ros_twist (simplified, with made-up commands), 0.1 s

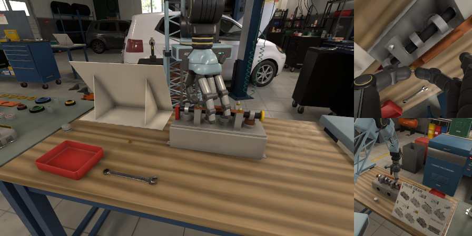R 714 -146 165, 1 0 -100, 93 37 1, 6, tips 0 -16 158, 30 100 174, 0 13 160, -30 98 174. Base. Camera 1221 -312 394, -87 16 -47, 18 98 0

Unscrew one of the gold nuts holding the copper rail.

twist: {linear: {x: 0.007, y: -0.006, z: 0.002}, angular: {x: 0.04, y: 0.05, z: 0.30}}
gripper: {position: 0.000}
thumb: {thumb_x: 0.000, thumb_y: 0.000, thumb_z: 0.000}
index: {index_x: 0.000, index_y: 0.000, index_z: 0.000}
middle: {middle_x: 0.000, middle_y: 0.000, middle_z: 0.000}
ring: {ring_x: 0.000, ring_y: 0.000, ring_z: 0.000}
cmd_vel: {linear: {x: 0.000, y: 0.000}, angular: {z: 0.00}}
